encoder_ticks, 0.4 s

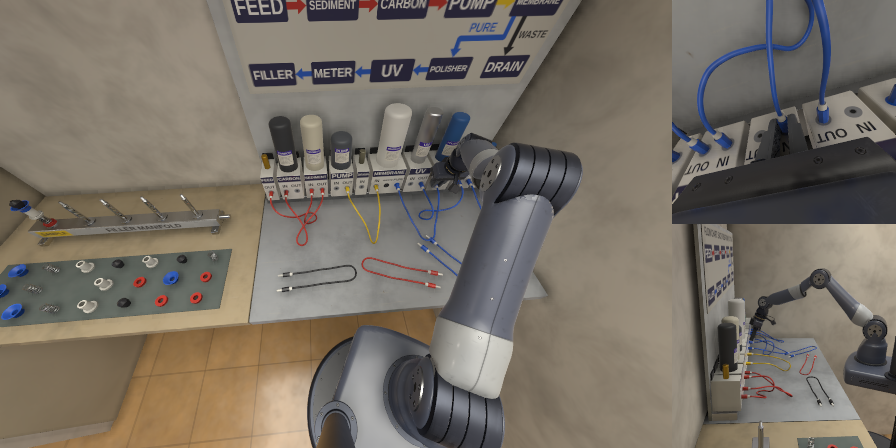R joints -4 57 55 11 50 -29, 720 76 83, 31 16 -94, -47 89 0, 14. Torso joints 503. Base. Head 23 54. Camera 10 182 678, 54 23 -81, 39 -92 0
2005,2693,2669,2168,2621,1713,14,503,0,0,2048,2311,2666

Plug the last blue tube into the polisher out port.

2008,2684,2675,2177,2624,1705,29,503,0,0,2048,2309,2665
